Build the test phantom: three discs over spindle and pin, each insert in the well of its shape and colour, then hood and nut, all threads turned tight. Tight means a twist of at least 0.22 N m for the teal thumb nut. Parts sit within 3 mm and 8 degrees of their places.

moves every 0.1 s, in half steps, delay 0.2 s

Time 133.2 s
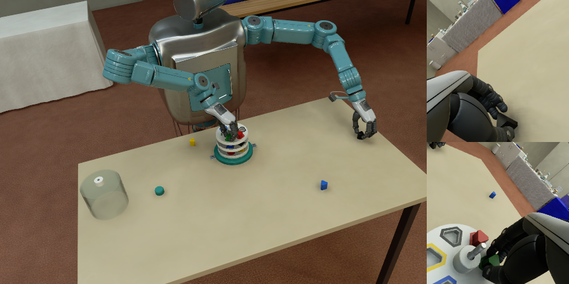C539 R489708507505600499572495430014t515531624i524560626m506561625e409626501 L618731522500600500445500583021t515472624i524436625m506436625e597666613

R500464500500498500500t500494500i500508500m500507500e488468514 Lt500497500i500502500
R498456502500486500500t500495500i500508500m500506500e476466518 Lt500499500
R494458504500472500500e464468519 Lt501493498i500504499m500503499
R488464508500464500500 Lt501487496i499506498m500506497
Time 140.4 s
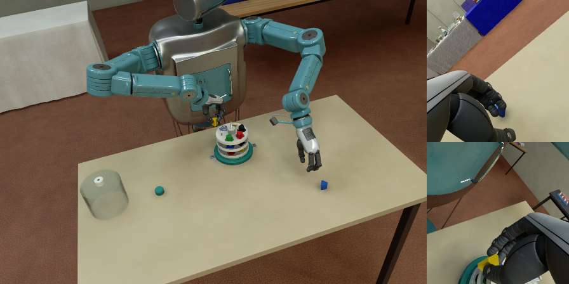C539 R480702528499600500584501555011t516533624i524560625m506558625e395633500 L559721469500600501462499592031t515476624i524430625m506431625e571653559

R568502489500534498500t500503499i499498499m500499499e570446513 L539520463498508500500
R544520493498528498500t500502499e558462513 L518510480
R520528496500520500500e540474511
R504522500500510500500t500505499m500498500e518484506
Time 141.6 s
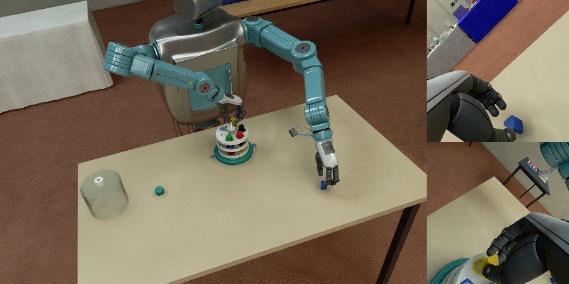C539 R494705526501600500596499528011t516533624i524560625m506558625e411621503 L568726461500600500469500595031t515476624i524430625m506431625e565660555

R500510502t500503499i499498499 L500524500
R500512500i500498500m500499500e500512494 L500516500
R500512498t500502500i500499500e496520490 L500508500
R500512498t500503500i500498500e496522490
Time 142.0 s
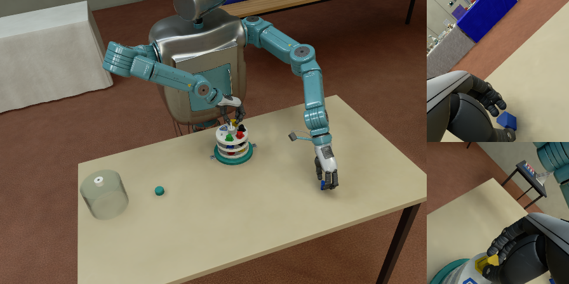C539 R494707526504600500596496529012t516532624i524560625m506558625e411621503 L567730461500600500469500595031t515476624i524430625m506431625e564663554

hold
Rt500502499
Ri499499499m500499499
Rt500501499
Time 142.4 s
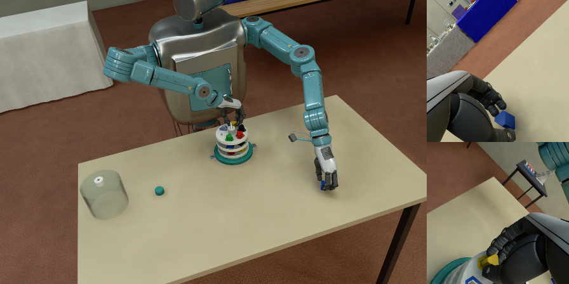C539 R494708526504600500596496528012t516532625i524560626m506559625e410624501 L567731461500600500469500595031t515476624i524430625m506431625e564664554

Rt500501500 Lt500498500i500502500m500502500
Ri500499500m500500501 Lt500496500i500504500m500504500
Rt500499500i500500501
Ri500501500m500501500 Lt500496500i500504500m500504500
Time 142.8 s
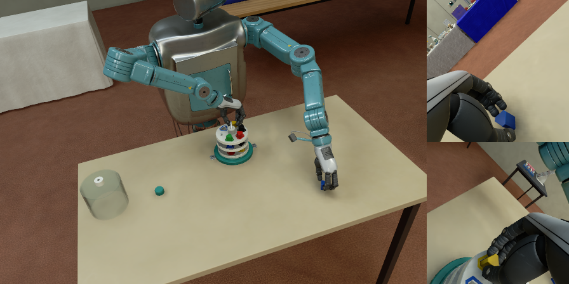C539 R494708526504600500596496528013t516532624i524561625m506559625e410624501 L567731461500600500469500595027t515474624i524432625m506433625e564664554

R498498500t500498500i500502500m500502500 Li500504500m500504500
R498482500t500497500i500503500m500503500 Lt500497500
R498460500500502500500t500494500i500507500m500508500 Li500501500m500501500
R488436492500512500500t500490500i500511500m500513500 Lt501491498i499503499m500503499
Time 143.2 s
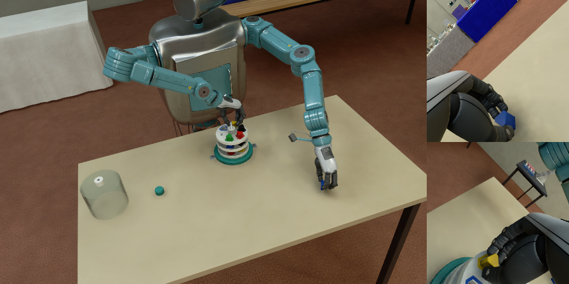C539 R494707526504600500596496528017t516530624i524563626m506561626e409624502 L567731461500600500469500595019t515471624i524437625m506437625e564664554

R472424481500524500500t500490500i500511500m500513500e445450531 Lt501486496i499506498m500505498
R445436467500532502500m500508500 Lm500506497
R423458457500536502500e397490530 L498498500t501487496i499508498m500507497
R409482448500536502500t500499500e380534520 L496482500500502500500t501487496
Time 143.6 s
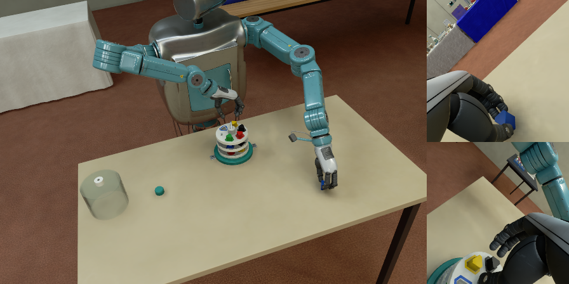C539 R488693522504600499599496514041t515519624i524575626m506575626e398616507 L567731461500600500469500595016t515468624i524437625m506437625e563664554

R405496444500536502500e380558520 L492460504500504500500i499507498
R405504444500536502500e385572526 L474440522500508500500
R407508444500536502500e393576534 L453430539500512500500
R405510442500536502500e403578544 L435434553500514500500
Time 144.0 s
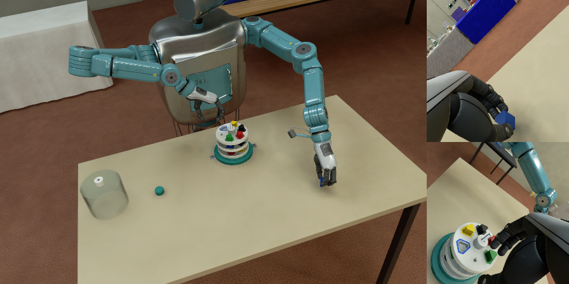C539 R468691511503600499599497487042t515518624i524576626m506575626e373626512 L565724462500600500472500596016t515468624i524437625m506437624e568659556

R405510442500538502500e415566552 L425442559500514502500e535444535
R405510442500538502500 L419450562502516502500
R405508444500536502500 L417454564502516500500
R405508442500536504500 L415456564502514500500
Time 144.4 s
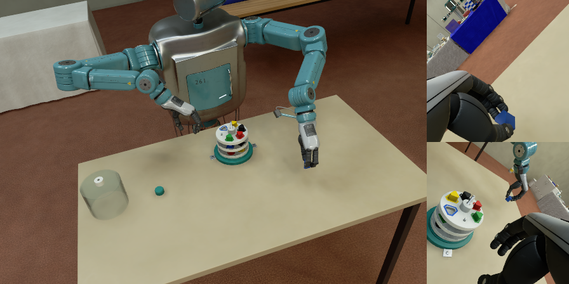C539 R451693501503600499593497464042t515518624i524576626m506575626e358638520 L552712472500600499480501598016t515468624i524438625m506437624e574650562

R405508442500536504500 L415456564502514502500e508464516
R403508442500536502500 L417456564502516502500e502462512
R403508442500538502500 L417456564502516500500
R405508442500538502500 L415454562502514500500
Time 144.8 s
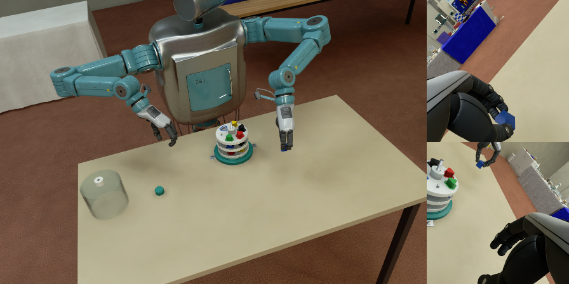C539 R429694487502600499579498439042t515518624i524576626m506575626e344654535 L532702488500600499493501600016t515468624i524438625m506437624e578640568

R405508442500536502500 L415456562502514500500
R405508442500536502500 L415456564502516502500e484464496
R405508444502536502500 L417456564502516502500e478460496
R405508444502538502500 L417456562502516500500e472458491
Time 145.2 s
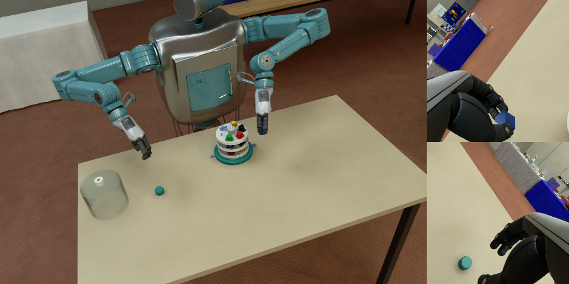C539 R408696475501600499560499420042t515518624i524576626m506575626e341660543 L515692501500600499503501600016t515468624i524438625m506437624e575633568

R405508442500538502500 L415458562500514500500
R407508444500536502500e498506506 L413462564500514500500
R413508448500532502500 L417476564502514500500
R433506459500526502500 L427508555502514500500
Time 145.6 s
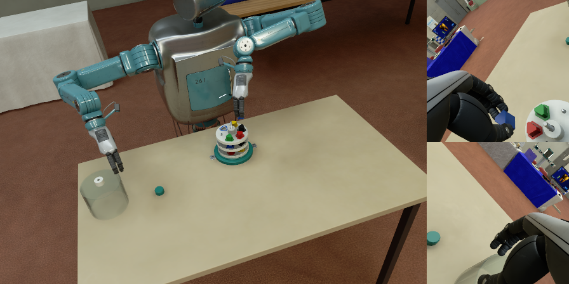C539 R388698464500600500536500407042t515518624i524576626m506575626e340662545 L497684515500600499514501599016t515468624i524438625m506437624e569625565

R455502471498518502500 L443542543500514500500e463506469
R476500486498510500500 L468576525500510500500e477528468
R492500494 L488592510502506502500e491550468
L498582502e496552476
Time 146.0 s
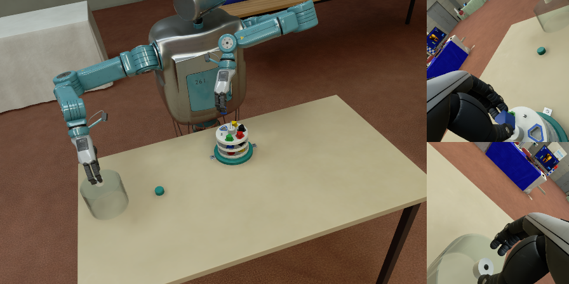C539 R378699457500600500523500403042t515518624i524576626m506575626e340662545 L485691524501600499523500597016t515468624i524438625m506437624e561626559

L500560500e498536484
L500530500e498518492
hold
hold
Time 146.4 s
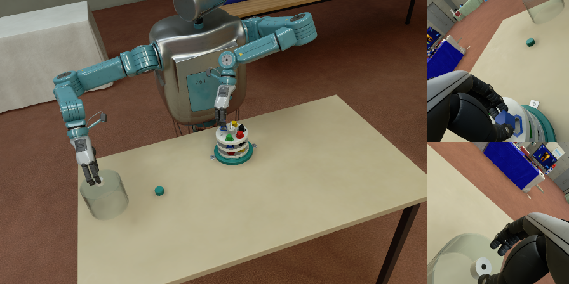C539 R378699457500600500523500403042t515518624i524576626m506575626e340662545 L484704524500600500524500597016t515468624i524438625m506437624e561633555

L500500500
R500502500
R500508500 L500504500
R502518502 L502508500498500502500
R502526502 L502510500
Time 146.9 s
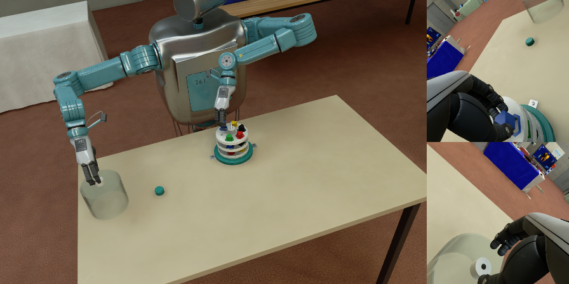C539 R378699457500600500523500403042t515518624i524576626m506575626e340662545 L484704524500600500524500597016t515468624i524438625m506437624e561634555

R500530500 L500510500
R500528500 L500510500
R500522500500502500500 L500510500
L500512500
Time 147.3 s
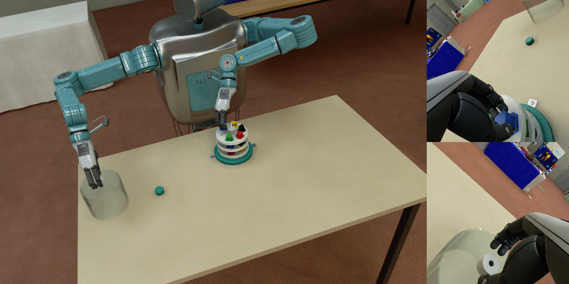C539 R378704457500600500523500403042t515518624i524576626m506575626e340662545 L485706524499600499524501597016t515468624i524438625m506437624e561635555

R500504500 L500512500
L500508498
hold
Ri499500499
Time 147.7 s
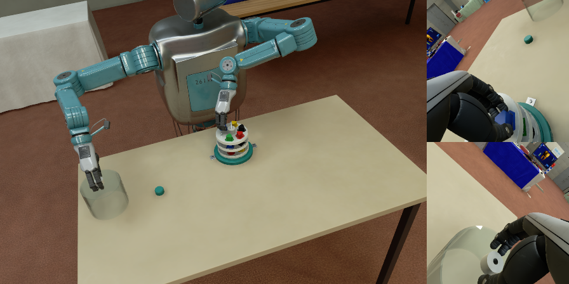C539 R378706457500600500522500402042t515518624i524575626m506575625e340662546 L485708524499600499524501597016t515468624i524438625m506438624e561637554

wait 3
Rt500505500i500496501m500495500 Lt500493498i500503499m500503499
Lt499500500i500501500m500501500
Rt500505500i500496500m500495500 Lt500501500i500499500m500499500
Rt500504500i500494500m500495500 L500498500t500501500i500498500m500498500
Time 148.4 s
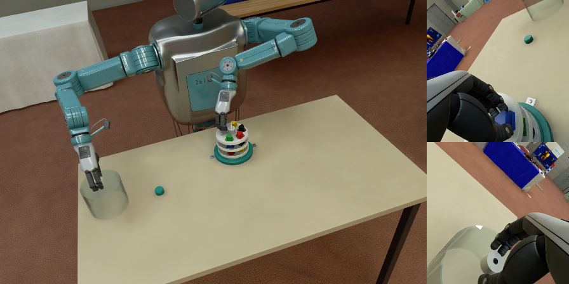C539 R378706457500600500522500402036t515521624i523573626m506572625e340662546 L485708524499600499524501597017t515469624i524437625m507437625e561637554

Rt500504500i500494500m500495500 L500482500t500501500i500497500m500497500
Ri500495500m500495500 L500460500t500502500i500497500m500497500
Rt500499500i500494500m500495500 L502432500t500503500i500497500m500497500
Ri500494500m500495500 L506414500500498500500t500504500i500497500m500497500e509440530
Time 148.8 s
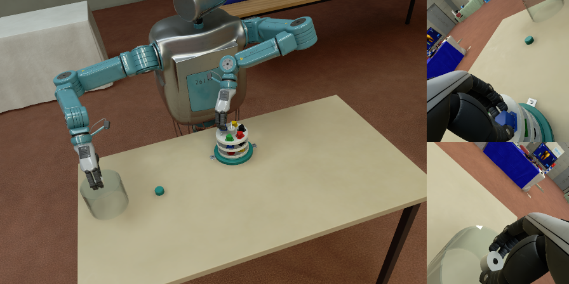C539 R378706457500600500522500402027t516524625i523567626m506566625e340662546 L485704524499600499524501597022t515471624i524434625m507434625e561635555

Ri500494500m500499500 L526422494e521446540
Rt500502499i500498499m500499499 L548446491502498500500e543472547
Rt500512498i500495498m500495498 L574484487502496500500
Rt501522494i499491496m500490496 L592518484
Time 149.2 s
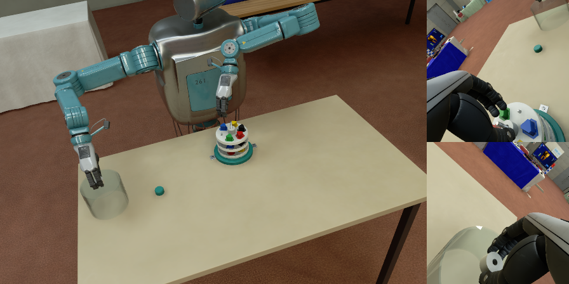C539 R378706457500600500522500402025t515523624i524562626m506563625e340662546 L490689523499600499523501597029t515475624i524431625m507431625e567625563

Rt502523494i498489497m500490496 L598540484500496500500
R500498500t502525492i498489496m499489495 L596550484500496498500t500501500
R502484500500498500500t502525492i498488496m499488495 L594554484500496498500e553542553
R508466502500496500500t501522493i498489496m499489495 L594554484500496498500e547536555
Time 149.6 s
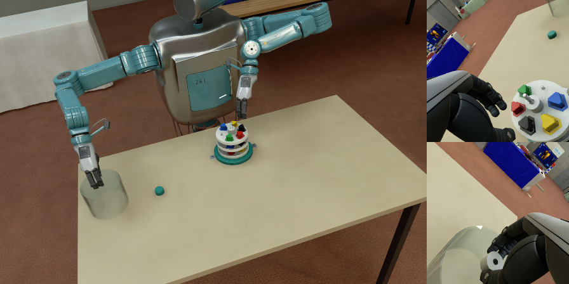C539 R378706457500600500522500402021t516526624i524562625m506562625e340662546 L510696520499600500520500598029t515475624i524431625m507431625e581634574

R532444515498490500500t501518495i498491497m500491496 L594552486500496500500e537532553
R555434529500486500500t501521494i498490497m500490496 L588548486500496500500e533534549
R577438539500484500500t502524492i498489496m500489495 L570538489e521524536
R589454546500482500500t502525492i498488496m499488495e506490484 L548528493500498498500e514520522
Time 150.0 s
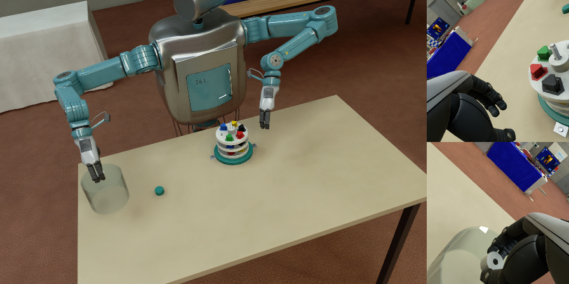C539 R382698460500600500527500404021t515526624i524562625m506562625e340662545 L527705517499600500518500598030t515476624i524431625m507431625e588639583

R595462550500482500500 L524512494e506508510
R597468552502482500500
R599468550502480500500
R599470552502480500500
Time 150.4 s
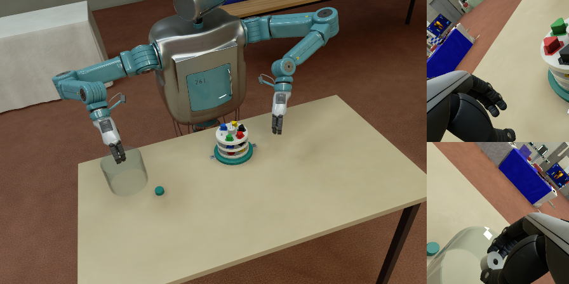C539 R403688471500600500540500408020t515526624i524562625m506562625e342658541 L536710515500600500517500599030t515476624i524431625m507431625e591643588

R597468552500482500500
R597470552500482498500
R599470550500482498500
R599470550502482498500e543436451
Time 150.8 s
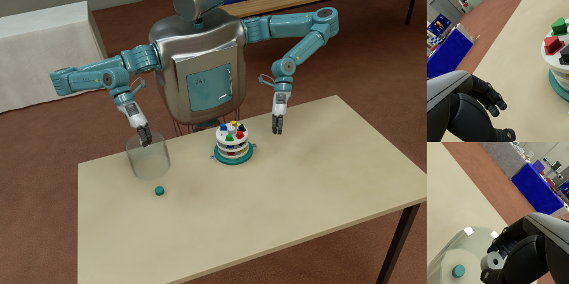C539 R424682482499600500552500415020t515526624i524562625m506562625e346649532 L536710515500600500516500599030t515476624i524431625m507431625e591643588

R599468552500482500500e553428451
R597468552500482500500e559426455
R597470552500482498500
R597468550500482498500
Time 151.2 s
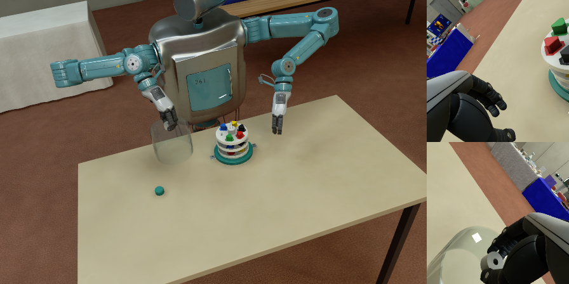C539 R445676493499600500563500422020t515526624i524562625m506562625e357635521 L536710515500600500516500599030t515476624i524431625m507431625e591643588

R599468550502480500500
R599468550502480500500e589436472
R599470552500482498500e590442480
R597470552500482498500e592448486
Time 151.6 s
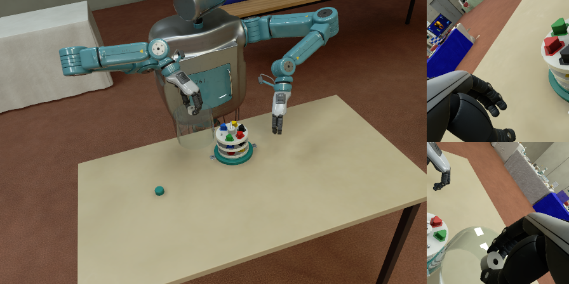C539 R466669503499600500573501432020t515526624i524562625m506562625e375621513 L536710515500600500516500599030t515476624i524431625m507431625e591643588

R595476550500482498500e596460488
R591484548500482498500e592468492
R569502537500486498500e570482493
R546512523500490498500e546494495
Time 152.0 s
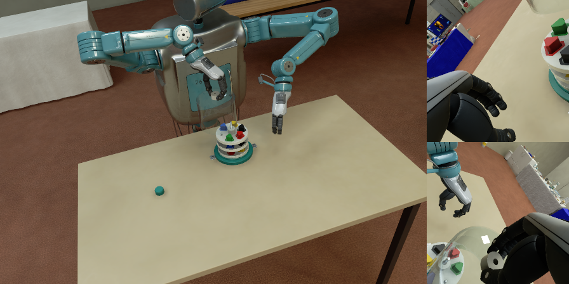C539 R484665513499600500580500440020t515526624i524562625m506562625e390613511 L536710515500600500516500599030t515476624i524431625m507431625e591643588

R520510510
hold
hold
hold
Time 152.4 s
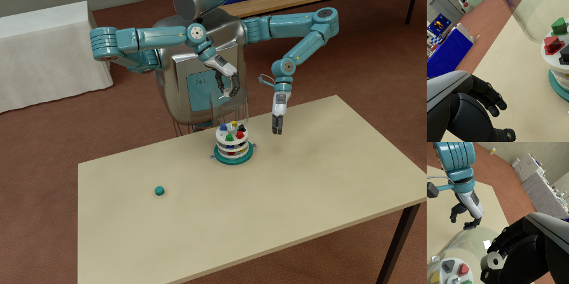C539 R492667517500600500584500445020t515526624i524562625m506562625e401611510 L536710515500600500516500599030t515476624i524431625m507431625e591643588

R500504498500500498500
R500508496
R498510496500500498500
R500516498
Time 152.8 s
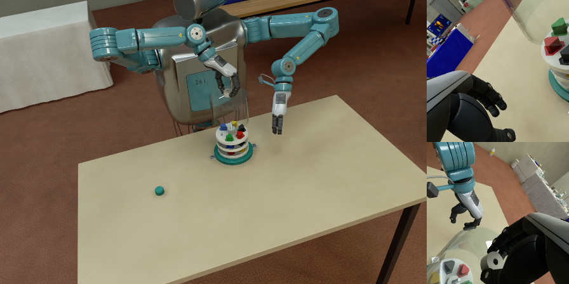C539 R492668517501600500584499445020t515526624i524562625m506562625e401611510 L536710515500600500516500599030t515476624i524431625m507431625e591643588

R500532500
R500548500
R500554500
R500556500e514516488
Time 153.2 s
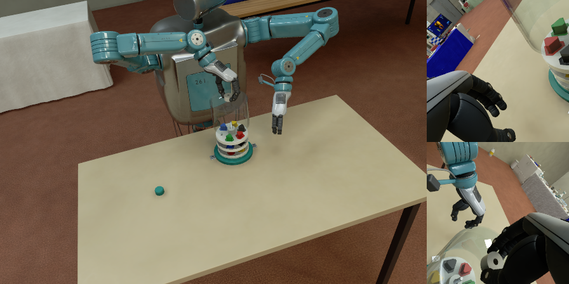C539 R492674516501600500584499445020t515526624i524562625m506562625e401614508 L536710515500600500516500599030t515476624i524431625m507431625e591643588

R500556502
R500556502
R500556500
R500552500
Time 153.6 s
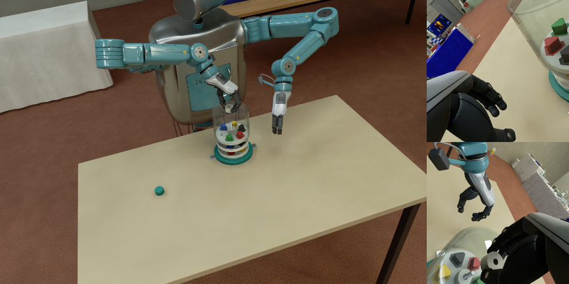C539 R492685517501600500584499445020t515526624i524562625m506562625e404617506 L536710515500600500516500599030t515476624i524431625m507431625e591643588

R500532500
hold
hold
hold
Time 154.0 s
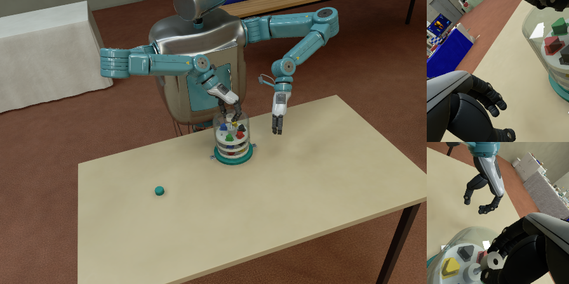C539 R492694516501600500584499445020t515526624i524562625m506562625e406623502 L536710515500600500516500599030t515476624i524431625m507431625e591643588

hold
R502500500498500502500
R502502500
R500504500
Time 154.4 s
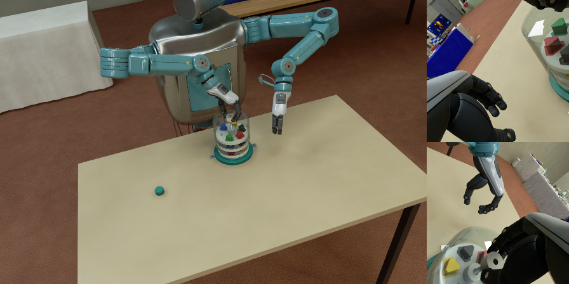C539 R492694516501600499584499445020t515526624i524562625m506562625e407623502 L535710515500600500516500599030t515476624i524431625m507431625e591643588

R500506500
R500506500
R500508500
R500510500
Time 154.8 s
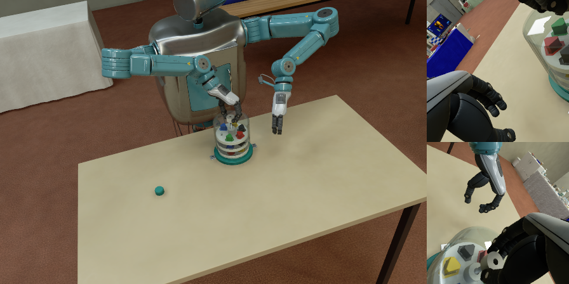C539 R493695516501600499584499445020t515526624i524562625m506562625e408623502 L535710515500600500516500599030t515476624i524431625m507431625e591643588

hold
hold
hold
R500506502e504494502
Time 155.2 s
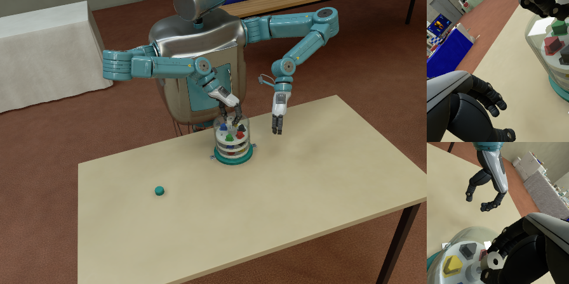C539 R492697516501600499584499445020t515526624i524561625m506562625e408624501 L536710515500600500516500599030t515476624i524431625m507431625e591643588

R500514502e508500500
R500516502500500502500
R500516500
R500514500
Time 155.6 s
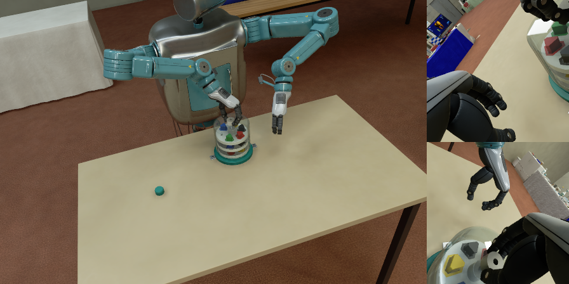C539 R492699517500600499584499445020t515526624i524561625m506562625e409625501 L536710515500600500516500599030t515476624i524431625m507431625e591643588

R500512500
R500510500
R500510500
hold
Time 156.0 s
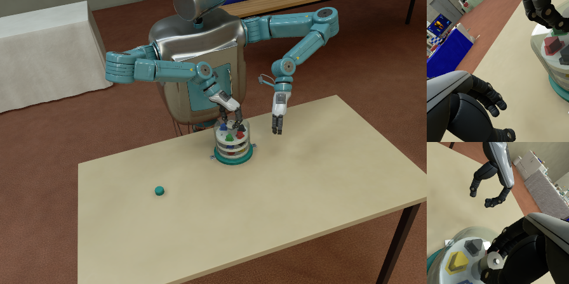C539 R493702517500600499584500445020t515526624i524561625m506562625e410627500 L536710515500600500516500599030t515476624i524431625m507431625e591643588

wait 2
R500502500t501513497i499494498m500493497
Rt500501500i500499500m500499500
Rt500499500i500501500m500501500
Rt500499500i500502500m500502500
Rt500499500i500502500m500502500
R498498500t500498500i500503500m500503500
R498482500t500492500i500511500m500509500
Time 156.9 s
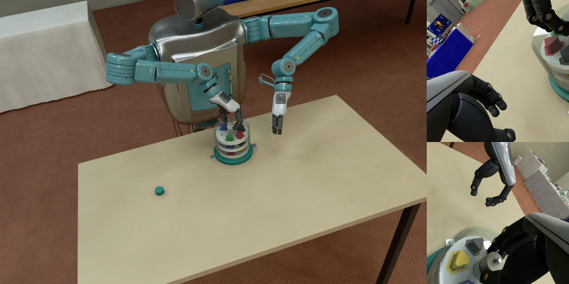C539 R493703517500600499584500445025t515524624i524564625m506565626e410627500 L536710515500600500516500599030t515476624i524431625m507431625e591643588

R496466498500498500500t500489500i500514500m500512500
R480458488500490500500t500494500i500510500
R460464473500480500500
R439490457500474498500t500501500e396508514
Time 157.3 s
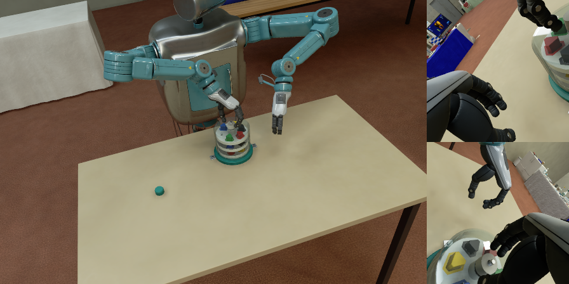C539 R491697516500600499585500448046t515515624i524577626m506576626e406624502 L536710515500600500516500599030t515476624i524431625m507431625e591643588

R423518447502470500500
R415534442502468500500
R415540440500466500500
R417544440498466500500e409560526
